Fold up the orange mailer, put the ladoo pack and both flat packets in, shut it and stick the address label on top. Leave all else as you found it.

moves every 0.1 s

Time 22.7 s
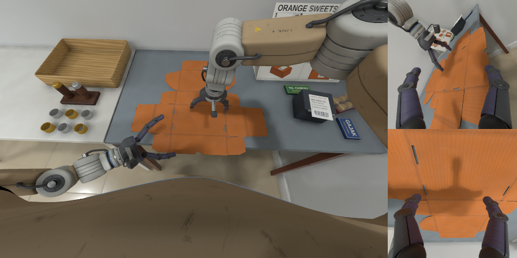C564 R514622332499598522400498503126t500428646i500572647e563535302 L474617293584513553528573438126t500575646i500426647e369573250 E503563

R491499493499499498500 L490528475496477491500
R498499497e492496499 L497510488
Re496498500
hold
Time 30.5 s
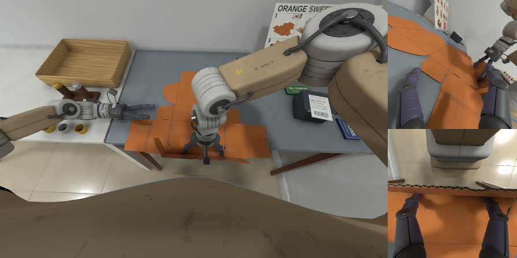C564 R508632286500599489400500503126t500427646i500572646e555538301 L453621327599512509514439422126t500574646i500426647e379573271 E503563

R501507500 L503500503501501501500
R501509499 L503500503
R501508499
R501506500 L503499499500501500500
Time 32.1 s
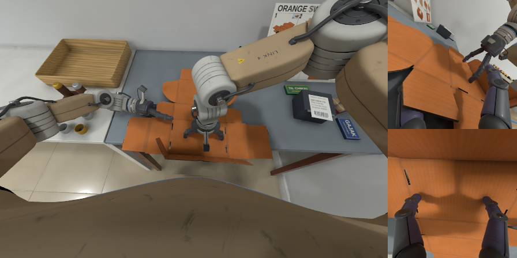C564 R508628304500600510400500504126t500428646i500571647e555533301 L478623327599508489496439421126t500574646i500426647e399576287 E503563

R504508541508500499500e497502499
R503514524t500499500i500501500
R502515508 L501497497
R501510500 L501494495501500502500
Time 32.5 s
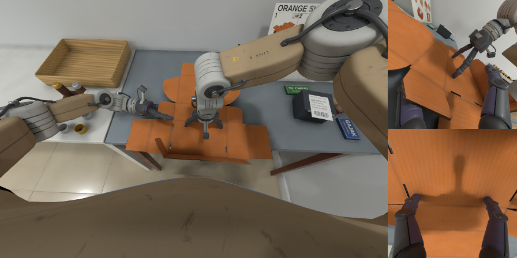C564 R509632315501599516400500504126t500427646i500573646e554535301 L478622327599508489496439421126t500574646i500424646e398576286 E503563

L501491492501500503500i500503501
Rt500501501 L501487488502501505500
Rt500502501i500498501 L501485485503502506500i500508503e482495492
L502487489503502504500i500511505
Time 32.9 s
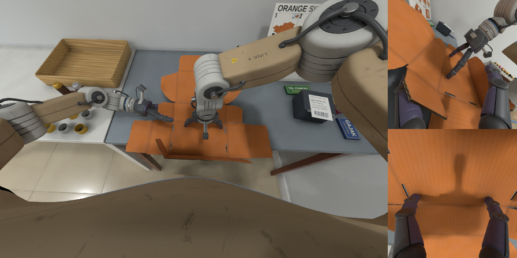C564 R509633316501599517400500504126t500425646i500574646e553535301 L478620324598513488499440420126t500575646i500418643e392574283 E503563

Rt500503501i500496501 Li500513506
Rt500504501i500495502 L502497497i500514506
Ri500494502 Li500516506
Rt500505501 Li500516506
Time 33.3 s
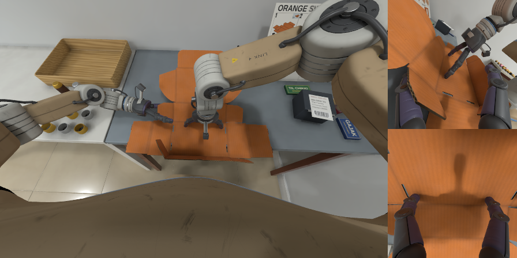C564 R509633316501599517400500504126t500425645i500575645e554535301 L478618322598516488499441419126t500575646i500420644e391574283 E503563

Rt500505502i500493503 Li500517506
Rt500506502i500492503 Li500517506
Ri500491503 Li500517506
Rt500507503 Li500516506
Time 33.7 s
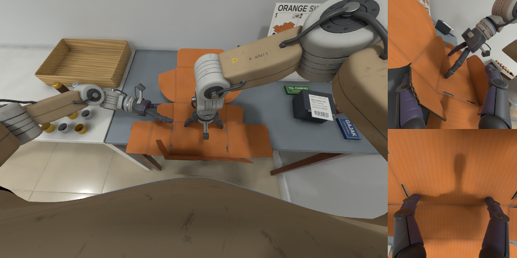C564 R509633316501599517400500504126t500425645i500575645e554535301 L478618322598516488500441419126t500575646i500424645e390573283 E503563

Ri500490503
Rt500508503 Li500515505
Ri500489504 Li500514505
Rt500509503
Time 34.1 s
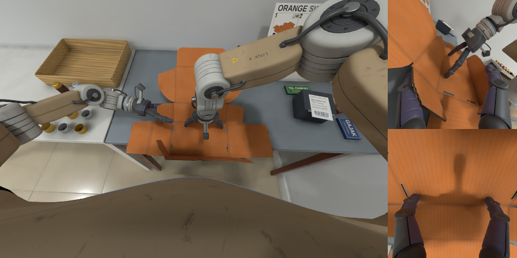C564 R509633316501599517400500504126t500425645i500574645e554535301 L478618323598516488500441419126t500575646i500427647e390573283 E503563

Rt500510503i500489504 L503497495501500500500
Ri500488504 L505495485506499499500
Rt500510503 L506492474512498498500i500512504
Rt500511504i500487505 L504492471514501499500
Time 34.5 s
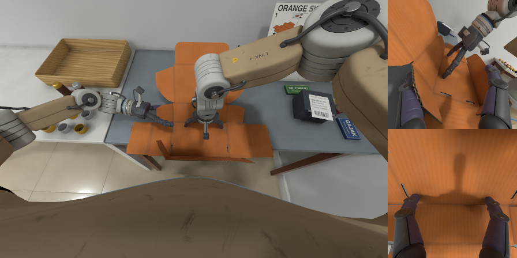C564 R509633316501599517400500504126t500425645i500574646e554535301 L478617319598517491501446416126t500575646i500427647e385575277 E503563

L501494474512505500500
Ri500487505 L500496481508505500500i500511504
Rt500511503i500486504 L502498489
L504500504496498500500i500508503
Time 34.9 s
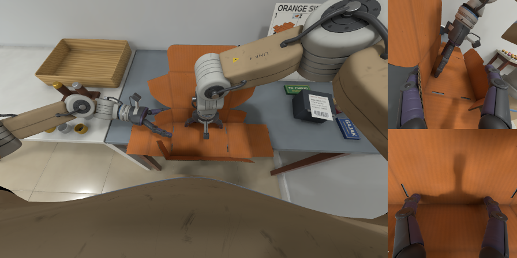C564 R509633316501599517400500504126t500426646i500573646e554535301 L478615311598518490498460408126t500575646i500430648e382574274 E503563

Rt500511503 L505502517489495500500i500507502
Rt500511503i500486504 L503506522487495501500i500505501
L499510521488496501500i500502500
Rt500511503 L486511514492495502500i500499499
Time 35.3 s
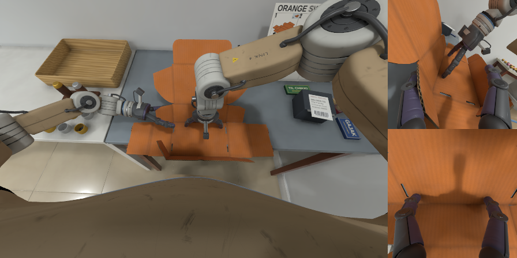C564 R509633316501599517400500504126t500427646i500573646e554535301 L478618320598517494504446416123t500575646i500435650e386576277 E503563

Ri500485504 L472508506496494502500i500497499
L464503499500495502500i500495499
L465498493504496503500i500494498
L482487483507500504500i500495498e475484482
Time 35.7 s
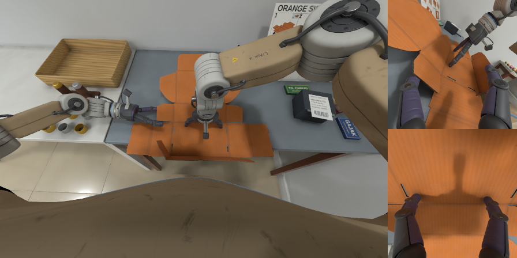C564 R509632316501599517400500504126t500427646i500572646e554535301 L465620321598521501512445417126t500575646i500430648e379573272 E503563

Ri500485504 L500478475508503505500e478482484
L514477474510505506500i500498499e485485490
L521483478511506507500
L526490486511506508500
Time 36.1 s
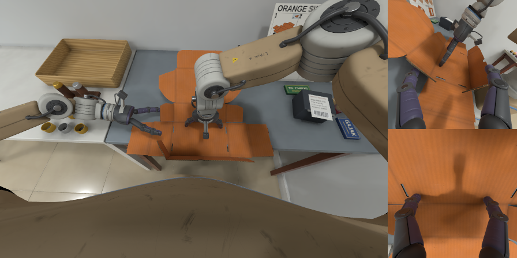C564 R509633316501599517400500504126t500428646i500572646e554535301 L468612311595530499512459410126t500575646i500424645e373567267 E503563

L529496494511507509500
L531503502511507509500i500503502
L528506507512508510500i500504502
Rt500511503 L518499503515513515500
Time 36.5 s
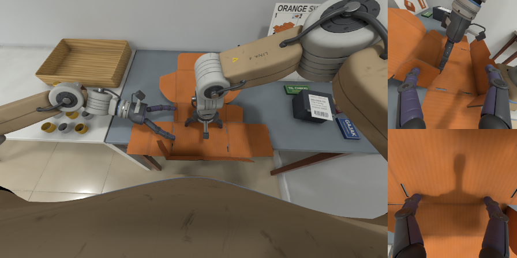C564 R509633316501599517400500504126t500428646i500572646e554535301 L480614311590543495506476403126t500575646i500425646e379568276 E503563

L507488496519518520500
Rt500511504 L501483492521520523500i500502501
Rt500510504 L499483491520520523500
L499490494512512515500
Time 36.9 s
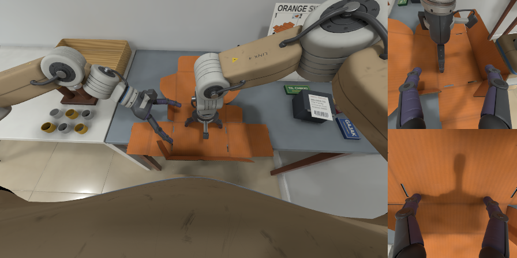C564 R509633316501599517400500504126t500428646i500572646e553535301 L481609309570571490483503402126t500575646i500427647e385557288 E503563

Ri500484504 L500496498504505506500i500499499
R502506498500501501500t500510503
hold
Rt500510502
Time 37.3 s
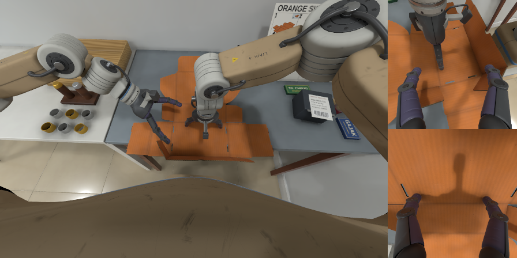C564 R509632316501599517400500504126t500428647i500571647e554535301 L480609308566574489478505403126t500575646i500427647e387555290 E503563

R503504498t500508503i500488505 L503499499501501502500i500499500
R505492494t500507503i500489505 L508502499504511511500
R511479489501500500500 L515505500508521520500e552472537
R531472481502499500500t500497499i500502500 L519508500511525523500e564461537
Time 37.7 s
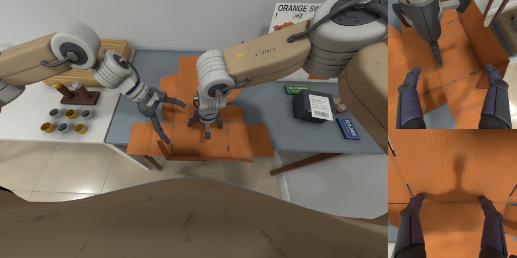C564 R510630315501599517400500505113t500434649i500563650e557532301 L483610308557581486468506406126t500575646i500426647e398550298 E503563

R550471473503499502500t500492497i500510496 L520512498513527524500e572455529
R559477474499504509500t500492497i500511496 L520515498515527522500e576459519
R559482479495511517500i500508497 L519517499516526521500e577467508
R553487482492515525500e616504465 L519520499516525518500e573477499
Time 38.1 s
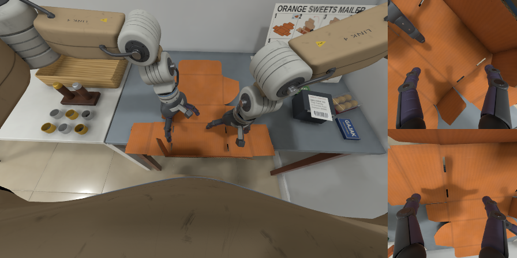C564 R533619305489598517401487511126t500426646i500572647e587526300 L490618308516598490428505431126t500575646i500426647e429533307 E503563

R546490484491517529500 L518522498515524515500e565490493
R540491485490518532500 L515522498513521512500
R534494484489519534500 L510524498507512507500
R528495483489519534500 L504524498503504502500
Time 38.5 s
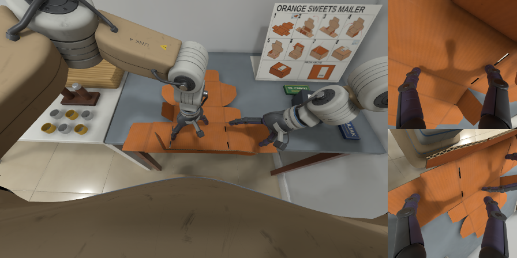C564 R548616299450586511423450539126t500425646i500574647e629535270 L495628309497600504411500454126t500575646i500426647e449533304 E503563

R522495483490519534500 L500521499501501500500
R516496483492518532500 L499513499
R512498482492518532500 L499507499
R510500481492519533500
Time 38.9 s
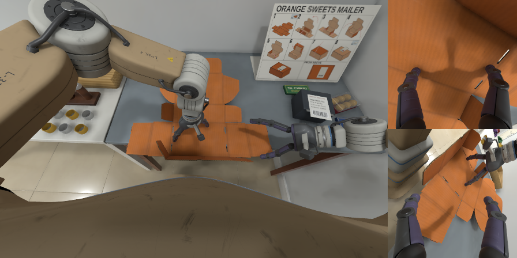C564 R555614293422560518461431561126t500425646i500574647e641542242 L496633309498600506411500455126t500576645i500425646e451537305 E503563

R507501481492519534500 Lt500498501i500501500
R504501483494516529500
R501500489497509517500 Lt500497502
Lt500496502i500501501
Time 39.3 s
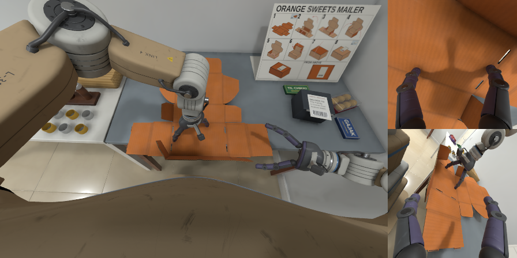C564 R558614286410525535509431572126t500425646i500574647e641546237 L496633310498600506411501455126t500577645i500426646e451537305 E503563

hold
Lt500495502
hold
Lt500495502
R498499500
R497499500 Lt500494502
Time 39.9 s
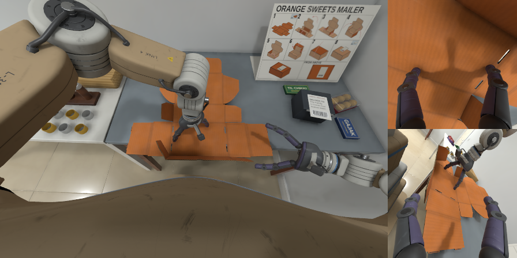C564 R558614286410524535510432572126t500425646i500574647e641546238 L496633310498600505411500455126t500576646i500425646e451537305 E503563

R497498500
Li500502501
Lt500493502
hold
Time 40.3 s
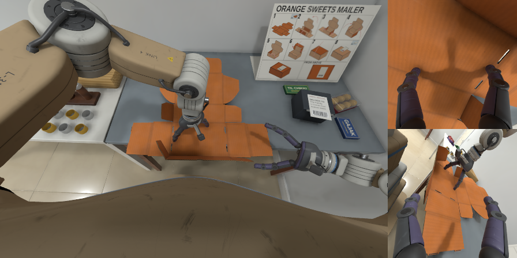C564 R557614287410524535510432572126t500425646i500574647e641546238 L496633310498600505411500455126t500576645i500425646e451537305 E503563

R491500501 Lt500493503
R476503503500499500500 Li500503502
R472500513500497500500
R482491529500496500500 Lt500492503
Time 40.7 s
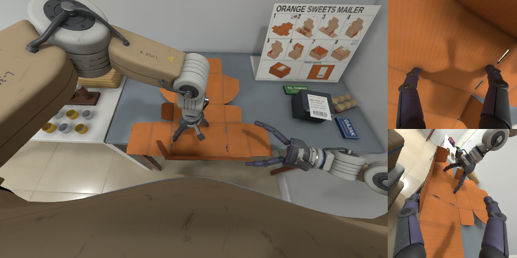C563 R549614290409524533508432573126t500425646i500574647e640550243 L496633310498600505411500455126t500576646i500425647e451537305 E503563

R488485537500495499500
R484486535500495499500 Lt500492503
R476489526500496500500 Li500504501
R471491514500496500500t500503501 Lt500491503
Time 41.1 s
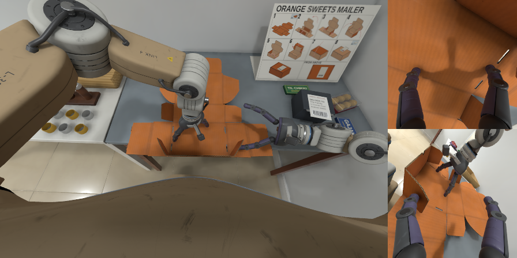C564 R541609303407524526503432573126t500423645i500574647e636551254 L496633310498600505411500455126t500576646i500425647e451537305 E503563

R469493503500496500500
R468495495500497500500
R481497496t500503501
R502497502 Lt500490504i500505502
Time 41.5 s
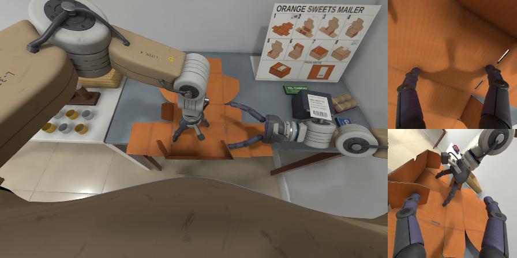C564 R532608303406524522499432573126t500426646i500574647e633554260 L496633309497600505411500455126t500576645i500425646e452537304 E503563

R525499503500500500500
R541501496500498500500
R543504497493500501500 Li500506502
R535504507479504502500t500499500
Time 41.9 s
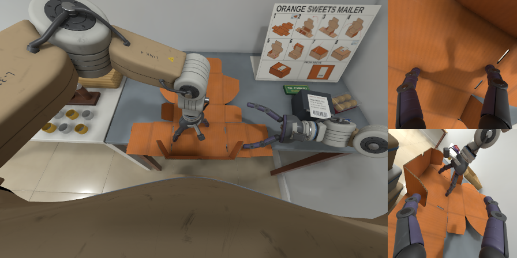C564 R548609303406525521500438578126t500427646i500574647e637550253 L496633310497600505411500455126t500576646i500425646e452537305 E503563

R524505516469507502500 Lt500489504i500506503
R515507519467507502500
R507509519468507502500e494500518 Li500507503
R502512519467508501500e492503520 Lt500489503
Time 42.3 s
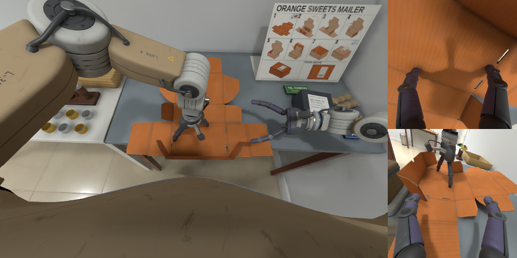C564 R554612311407532516511481598126t500426646i500574647e636549257 L496633309497600505411500455126t500575646i500425646e451536305 E503563

R499515519467508501500e489508522
R498518518466508502500
R497520518467508502500 Li500508503
R495522519466508501500
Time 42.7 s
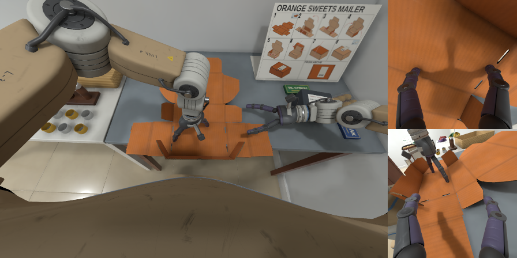C564 R553621319407536509521530593126t500426646i500574647e630554266 L496633309497600505411500455126t500575645i500425646e451536304 E503563

R488515514472506503500
R477502506482502507500e484522511 Lt500488504i500509503
R475488494493499507500e494516499
R483476482502497504500e508501488
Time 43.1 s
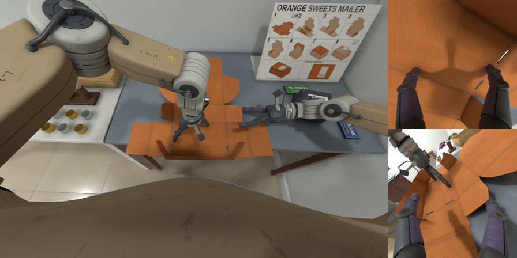C564 R545621320405530503519552583126t500426646i500575646e624562271 L496633309497600505411500455126t500575645i500425646e451536304 E503563

R487472477508495501500 Li500509504
R484477479511494499500 Lt500487505
R477484488512493497500 Li500510504
R471491496511493493500i500497501
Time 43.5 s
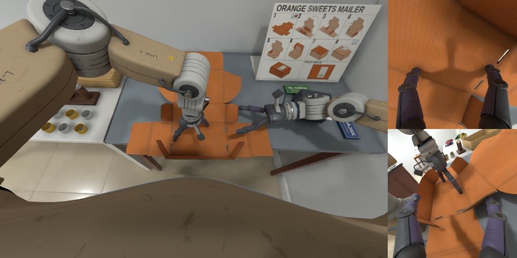C564 R539613313405532501514540591126t500426646i500576646e628558267 L496633309497600505411500455126t500575646i500425646e451536305 E503563

R469499504511493491500
R470507509511493491500
R487503509501497496500i500498501 Lt500487504
R515488505484505505500 Li500511503
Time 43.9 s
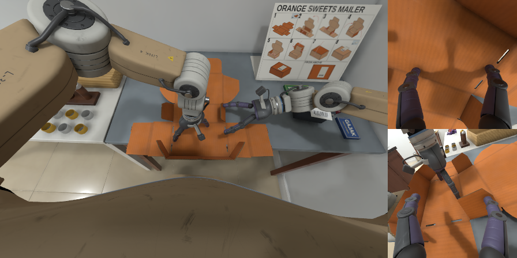C564 R530614316409541497511532594126t500426646i500573647e623557275 L496633309497600505411500455126t500575646i500425646e452536304 E503563

R535491505479508511500
R538515509487505512500 Li500511504
R518530514492502511500i500501500
R489528516488502509500 Li500512504
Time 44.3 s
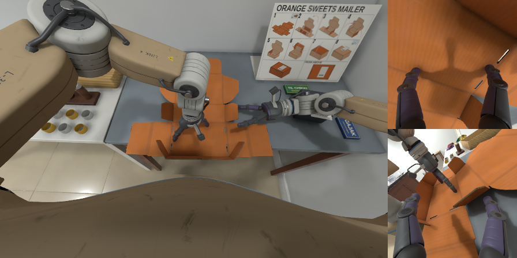C564 R541620321403524496510553584126t500426646i500573647e621563274 L496633309497600505411500455126t500575646i500425646e451536304 E503563

R470516512488501506500e466528518 Li500512504
R466505505493500503500e474521511
R474494496499499502500e489512503
R488484489502498501500e505501495
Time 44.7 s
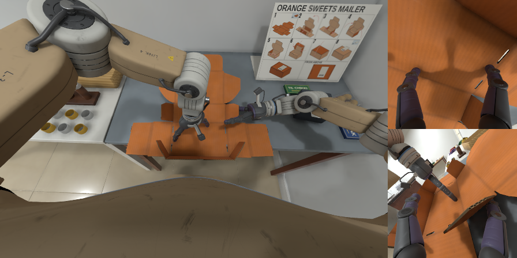C564 R529620322402519493506560580126t500426646i500576646e611571278 L496633309497600505411500455126t500575646i500425646e452536304 E503563

R497483488502498500500i500499500e510496494 Li500513504
R499491492e506497497 Li500513505
Ri500497501e500500501
hold
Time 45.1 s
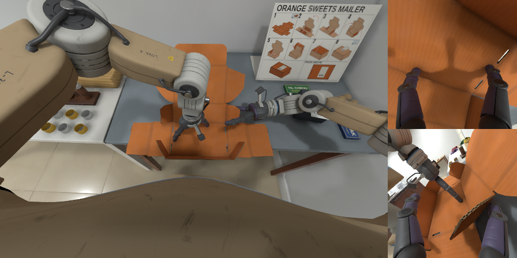C564 R529617320402519492505559580126t500426646i500576646e614571276 L496633309497600505411500455126t500575646i500425646e452536304 E503563

Ri500496501
R499498499
R497498493505499501500t500488492i500509493 Li500513504
R494499481514499503500t500475483i500525483
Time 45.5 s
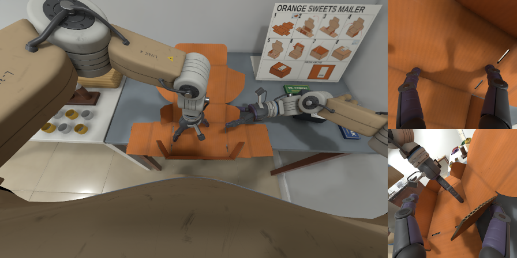C564 R529617318402518492504555583126t500419642i500581642e614571275 L496633309498600505411500455126t500575646i500425646e452536304 E503563

R493499474518497504500t500475481i500531477 Li500514504
R495499476516495502500i500526479
R497498481512494500500t500495495i500517484
R498497483509494499500i500510489 Li500514505
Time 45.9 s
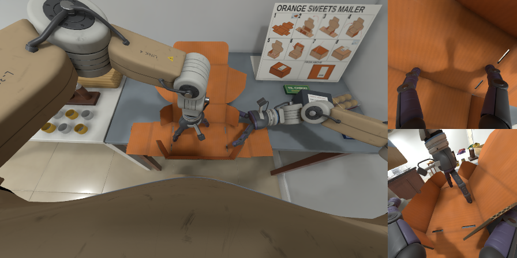C564 R528617309402518490497536593126t500399626i500612619e618572270 L496633309497600505411500455126t500575646i500425646e451536304 E503563

R500496483508491498500i500501498
R503496484508487497500i500498501
R505500486511485497500i500496503
R505507490516487500500i500494505
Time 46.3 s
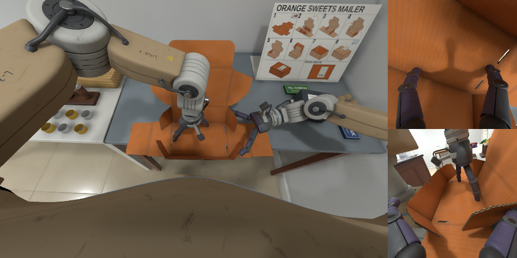C564 R530618303405523478484523596126t500399626i500613618e619567273 L496633309498600505411500455126t500575646i500426647e451536304 E503563

R503512493520490503500i500491506
R499514495521493504500i500490507
R497514496521495504500i500490506 Lt500486505
R495514498521497504500i500492504 Li500514505
